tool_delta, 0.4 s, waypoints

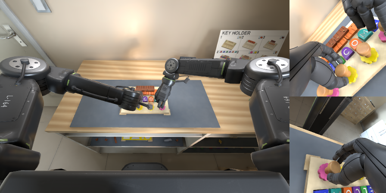R 98 501 316, 0 100 0, -50 0 -87, 29, tips 13 19 105, 20 60 106, 6 60 105, -8 34 56, -18 33 50. L -30 501 317, 0 100 0, -14 0 -99, 29, tips 13 -18 105, 20 -60 105, 6 -60 105, -8 -34 55, -18 -33 50. Base. Head 0 54. Camera 571, 0 81 59, 100 0 0

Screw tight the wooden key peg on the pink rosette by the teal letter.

R499500501500500506489t500506500i500494500m500495500r500500500l500500499 L500500500500500506490t500494500i500505500m500505500r500500500l500500500 B500500500 E501500
